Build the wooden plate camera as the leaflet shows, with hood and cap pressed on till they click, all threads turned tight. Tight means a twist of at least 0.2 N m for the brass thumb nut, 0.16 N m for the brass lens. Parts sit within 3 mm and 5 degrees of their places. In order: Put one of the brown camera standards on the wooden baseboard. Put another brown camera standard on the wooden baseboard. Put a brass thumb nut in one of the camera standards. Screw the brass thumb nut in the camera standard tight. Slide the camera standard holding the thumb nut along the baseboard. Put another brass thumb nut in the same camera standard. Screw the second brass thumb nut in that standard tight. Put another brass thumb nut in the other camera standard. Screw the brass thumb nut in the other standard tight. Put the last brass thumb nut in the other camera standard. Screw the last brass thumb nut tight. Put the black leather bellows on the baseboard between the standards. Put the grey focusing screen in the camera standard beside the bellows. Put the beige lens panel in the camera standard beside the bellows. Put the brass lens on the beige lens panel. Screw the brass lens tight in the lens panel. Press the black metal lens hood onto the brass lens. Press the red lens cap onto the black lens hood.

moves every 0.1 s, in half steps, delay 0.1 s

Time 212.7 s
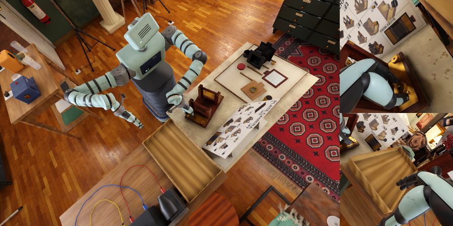C563 R406695328500600500577500436081t513490603i518589604m503590605e317661363 L482744354500600500408500539011t513477604i513445605m506462553e505683421

L500506503498502499500
L500508503
L500508503
L500506503
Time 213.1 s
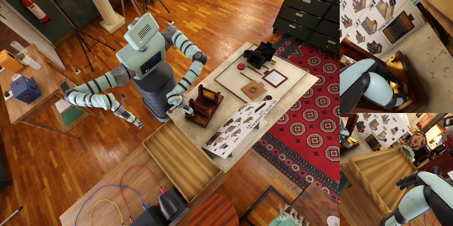C563 R406695328500600500577500436081t513490603i518589604m503590605e317661363 L482746354500600500408500540011t513477604i513445605m506462553e505684421

L499504504
L499502504
hold
hold
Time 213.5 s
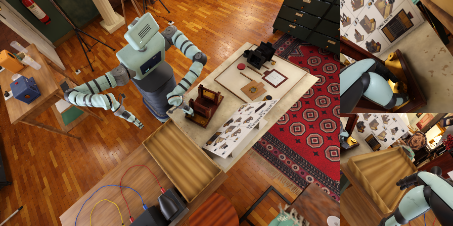C563 R406695328500600500577500436081t513490603i518589604m503590605e317661363 L482748354500600500408501540010t513477604i513445605m506462553e505685421

Lt500496499i500504499m500500501
Lt500504500i500496500m500500502
Lt500505500i500496500
Lt501504500i500497500m500500502
Li499498500m500500502
Li499499500
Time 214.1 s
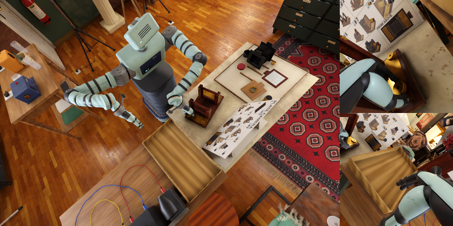C563 R406695328500600500577500436081t513490603i518589604m503590605e317661363 L482748354500600500408500540017t513481604i513441605m506462555e505686421

Lt501499500i499501500m500500502
Lt501495500i501505500
Lt501490499i502510499
Lt500488498i502513498
Lt498490498m500500501
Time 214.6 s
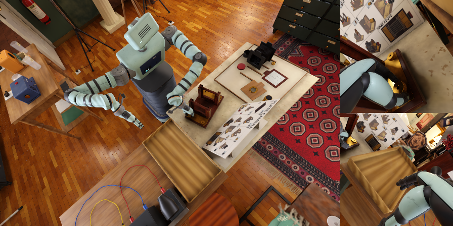C563 R406695328500600500577500436081t513490603i518589604m503590605e317661363 L482748354500600500408500540012t514477604i513443606m506462557e505686421

Lt497491498i502511497
Lt497490498i503511497
Lt496489498i504511497
Lt496488498i504512497
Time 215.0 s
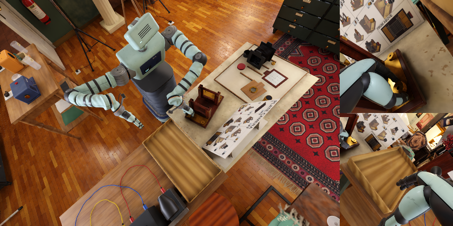C563 R406695328500600500577500436081t513490603i518589604m503590605e317661363 L482748354500600500408500540010t512476604i515445606m506462558e505686421

Lt496488498i503512497
Lt498487498i503513497
Lt499487498i502513497
Lt500487498i500513497
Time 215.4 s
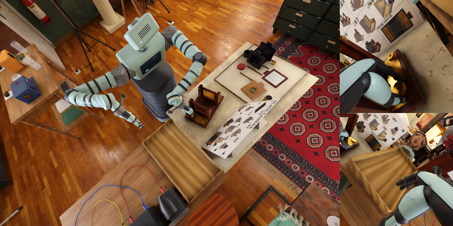C563 R406695328500600500577500436081t513490603i518589604m503590605e317661363 L482748354500600500408500540007t505474605i522447606m506462558e505686421

Lt496498499i502503499
Lt495501499i504499499
hold
Lt500504500i499496500
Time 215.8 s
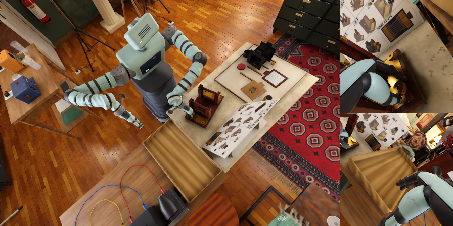C563 R406695328500600500577500436081t513490603i518589604m503590605e317661363 L482748354500600500408500540005t499473604i527449605m506462558e505686421

Lt507507500i493493500
Lt513508500i487493500
Lt514506500i487495500
Lt510500500i492501500
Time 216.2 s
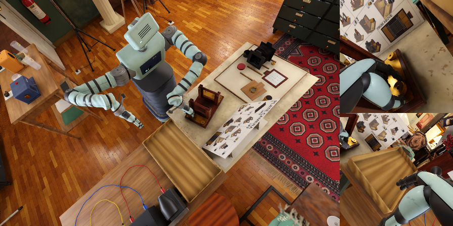C563 R406695328500600500577500436081t513490603i518589604m503590605e317661363 L482748354500600500408500540015t507479604i518442605m506462558e505686421

Lt505493499i498508499
Lt502488498i501512498
Lt498489498i501512498
hold
Lt497490498i503511497
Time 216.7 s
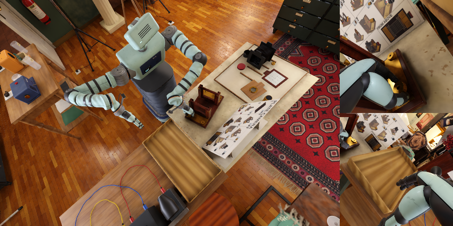C563 R406695328500600500577500436081t513490603i518589604m503590605e317661363 L482748354500600500408500540011t514477604i513444606m506462558e505686421

Lt496490498
Lt496489498i505512497
Lt496488498i504512497
Lt497487498i504513497
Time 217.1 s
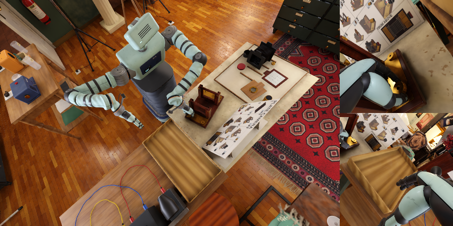C563 R406695328500600500577500436081t513490603i518589604m503590605e317661363 L482748354500600500408500540010t510476604i516445606m506462558e505686421

Lt498487498i502513497
Lt500487498i501513497
Lt496497500i502503500
Lt496500500i503500500
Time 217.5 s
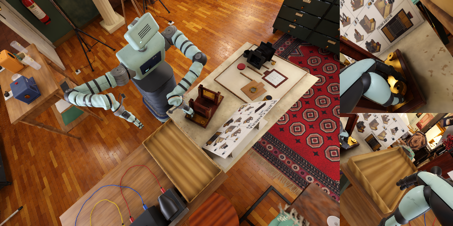C563 R406695328500600500577500436081t513490603i518589604m503590605e317661363 L482748354500600500408500540005t503473604i524449606m506462558e505686421

Lt495502500i503498499
Lt498503500i501497499
Lt505506500i496494500
Lt512507500i490493500
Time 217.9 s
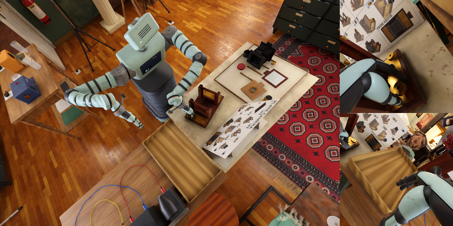C563 R406695328500600500577500436081t513490603i518589604m503590605e317661363 L482748354500600500408500540006t498474604i527448605m506462558e505686421

Lt515506500i486495500
Lt511502499i490499499
Lt506496499i495505499
Lt502490498i500510499
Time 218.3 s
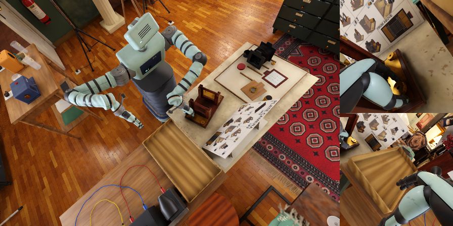C563 R406695328500600500577500436081t513490603i518589604m503590605e317661363 L482748354500600500408500540016t512480605i514441605m506462558e505686421

Lt501488498i501512498
Lt498490498i502512498
hold
Lt497490498i503511497
Lt497489498i504512497
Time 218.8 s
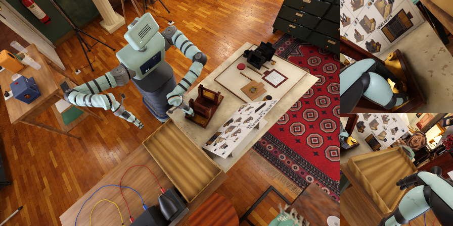C563 R406695328500600500577500436081t513490603i518589604m503590605e317661363 L482748354500600500408500540011t513477604i513444606m506462558e505686421

Lt496488498i505512497
Lt496487498i504513497
Lt497486498i502513497
Li500513497
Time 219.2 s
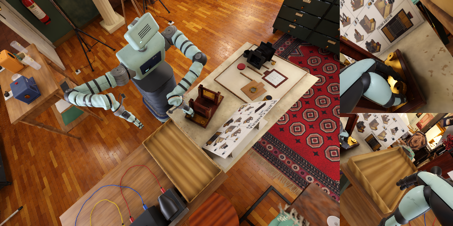C563 R406695328500600500577500436081t513490603i518589604m503590605e317661363 L482748354500600500408500540009t507475605i520446606m506462558e505686421

Lt500487498
Lt496498499i503502499
Lt495501499i505500499
Lt496502499i504498499
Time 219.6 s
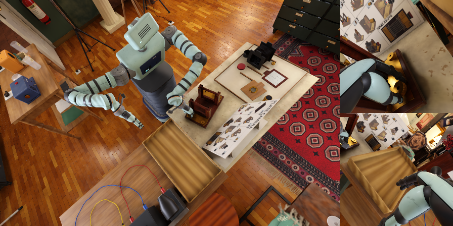C563 R406695328500600500577500436081t513490603i518589604m503590605e317661363 L482748354500600500408500540004t501473604i525449606m506462558e505686421

Lt501505500i498495500
Lt508507500i491493500
Lt514507500i486494500
Lt513504500i488497500
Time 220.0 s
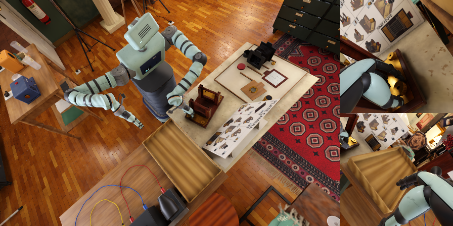C563 R406695328500600500577500436081t513490603i518589604m503590605e317661363 L482748355500600500408500540012t503478604i522443605m506462558e505686421

Lt508499500i493502500
Lt504492499i499509499
Lt501488498i501512498
Lt499489498i502512498
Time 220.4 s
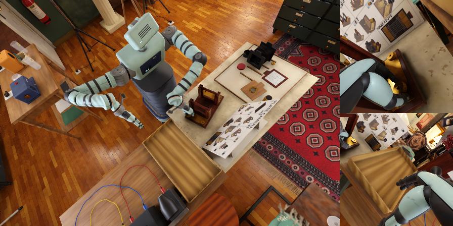C563 R406695328500600500577500436081t513490603i518589604m503590605e317661363 L482748354500600500408500540013t513478604i513443606m506462558e505686421

Lt498490498i502511497
Lt498490498
Lt497489498i503511497
Lt496489498i504512497
Lt496488498i505512497
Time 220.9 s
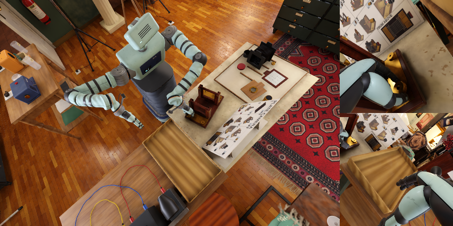C563 R406695328500600500577500436081t513490603i518589604m503590605e317661363 L482748354500600500408500540010t511476605i515445606m506462558e505686421

Lt497487498i504513497
Lt499486498i502513497
Lt500487498i499513497
Lt496497499i502503499
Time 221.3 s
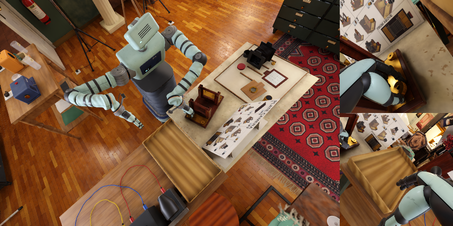C563 R406695328500600500577500436081t513490603i518589604m503590605e317661363 L482748354500600500408500540005t503473605i523448606m506462558e505686421

Lt495500499i503500499
Lt495501499i504499499
Lt500503500i501497500
Lt506507500i494494500
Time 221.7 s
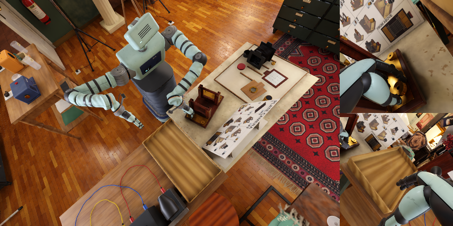C563 R406695328500600500577500436081t513490603i518589604m503590605e317661363 L482748354500600500408500540005t498473604i527448605m506462558e505686421

Lt513508500i488493500
Lt514506500i486495500
Lt510501500i491500500
Lt505494499i496506499
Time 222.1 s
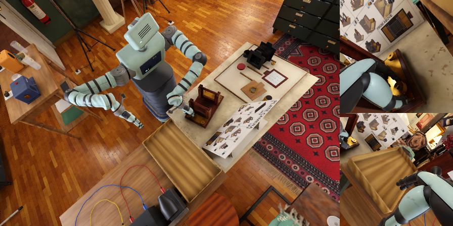C563 R406695328500600500577500436081t513490603i518589604m503590605e317661363 L482748354500600500408500540016t511480604i514441605m506462558e505686421

Lt502489498i501511498
Lt501488498i502512498
Lt498490498
Lt497490498
Lt497490498i503511497
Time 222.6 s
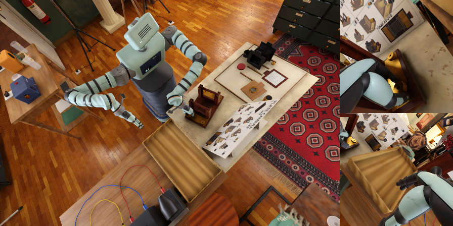C563 R406695328500600500577500436081t513490603i518589604m503590605e317661363 L482748355500600500408500540010t514476604i513444606m506462558e505686421

Lt496489498i504512497
L500498503t496488498i505512497
Lt497487498i504513497
Lt498487498i503513497
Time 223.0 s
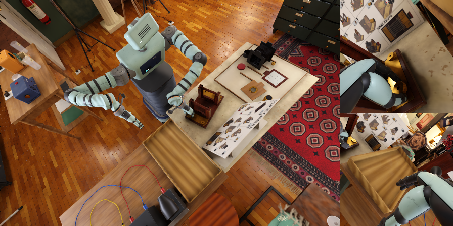C563 R406695328500600500577500436081t513490603i518589604m503590605e317661363 L482748354500600500408500540009t508476604i518445606m506462558e505686421

Lt500487498i501513497
hold
Lt496499500i502501500
Lt495502500i504498500
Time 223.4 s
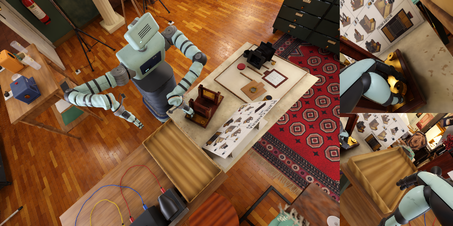C563 R406695328500600500577500436081t513490603i518589604m503590605e317661363 L482748354500600500408500540003t502472604i525450606m506462558e505686421

Lt497503500i502497499
Lt503506500i497494499
Lt510507500i490493500
Lt515506500i487493500
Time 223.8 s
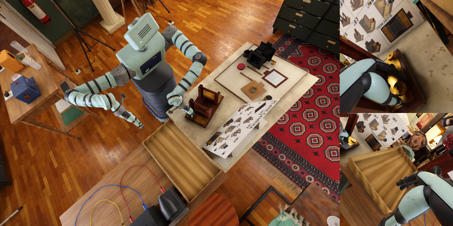C563 R406695328500600500577500436081t513490603i518589604m503590605e317661363 L482748354500600500408500540008t499475604i526447605m506462558e505686421

Lt513503499i489498500
Lt507497499i494503499
Lt503491499i499510499
Lt501488498i501512498
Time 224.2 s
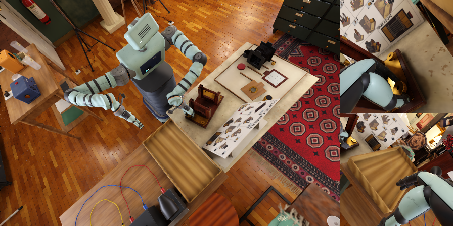C563 R406695328500600500577500436081t513490603i518589604m503590605e317661363 L482748354500600500408500540015t514479604i513442605m506462558e505686421

Lt498490498i502511498
hold
Lt497490498i503511497
Lt496489498i503511497
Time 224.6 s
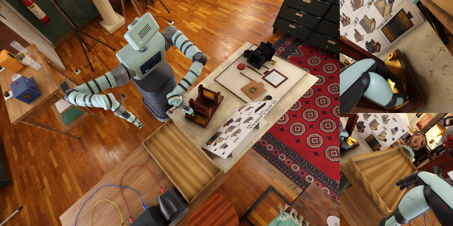C563 R406695328500600500577500436081t513490603i518589604m503590605e317661363 L482748354500600500408500540011t513477604i513444606m506462558e505686421

Lt496488498i504512497
Lt496487498i504512497
Lt497487498i503513497
Lt499486498i502513497
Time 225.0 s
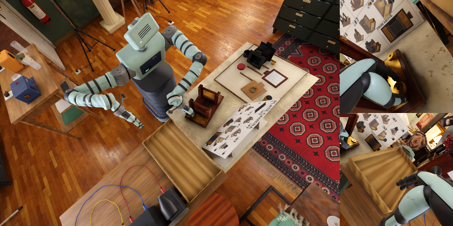C563 R406695328500600500577500436081t513490603i518589604m503590605e317661363 L482748354500600500408500540009t507475605i519446606m506462558e505686421

Li500513497
Lt496498499i503502499
Lt495501500i504499500
Lt496502500i504498500
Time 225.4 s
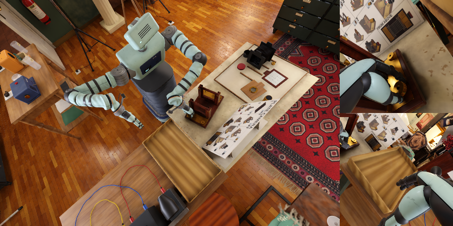C563 R406695328500600500577500436081t513490603i518589604m503590605e317661363 L482748354500600500408500540004t502472605i524449606m506462558e505686421

Lt501504500i500496500
Lt508507500i493493500
Lt514507500i487493500
Lt514506500i487495500
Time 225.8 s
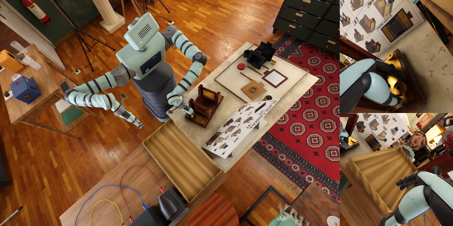C563 R406695328500600500577500436081t513490603i518589604m503590605e317661363 L482748354500600500408500540008t499475605i527446606m506462558e505686421

Lt509500499i492501499
Lt504493499i497508499
Lt501488498i500512498
Lt498489498i501512498
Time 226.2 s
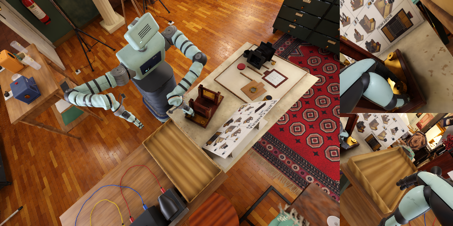C563 R406695328500600500577500436081t513490603i518589604m503590605e317661363 L482748354500600500408500540013t514478604i513443605m506462558e505686421

hold
Lt497490497i503511497
Lt497489498i504511497
Lt496489498i504512497
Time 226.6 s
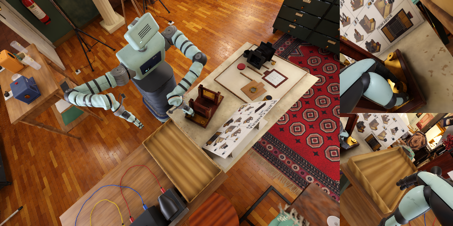C563 R406695328500600500577500436081t513490603i518589604m503590605e317661363 L482748354500600500408500540011t513477604i512444606m506462558e505686421

Lt496488498i504512497
Lt497487498i504513497
Lt498486498i503513497
Li501513497
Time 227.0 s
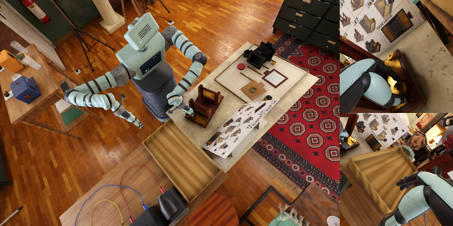C563 R406695328500600500577500436081t513490603i518589604m503590605e317661363 L482748354500600500408500540008t506475605i520446606m506462558e505686421

Lt497497500i503503500
Lt496500500i503500500
Lt495502500i503498500
Lt499503499i501497499
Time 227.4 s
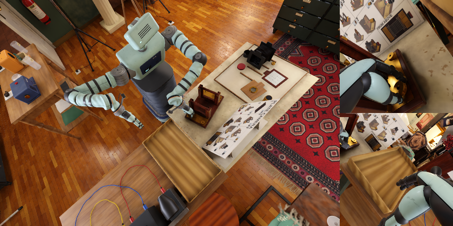C563 R406695328500600500577500436081t513490603i518589604m503590605e317661363 L482748354500600500408500540004t501473605i526449606m506462558e505686421

Lt505506499i496494499
Lt512507500i489493500
Lt514506500i486494500
Lt511502500i489499500
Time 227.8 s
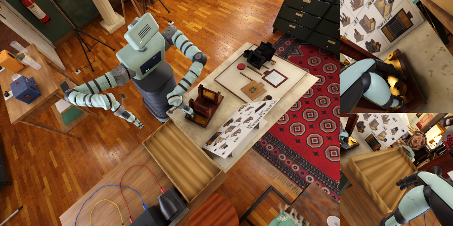C563 R406695328500600500577500436081t513490603i518589604m503590605e317661363 L482748354500600500408500540012t503477604i523444605m506462558e505686421

Lt506496499i495505499
Lt502490498i500510498
Lt501488498i502512498
Lt498490498
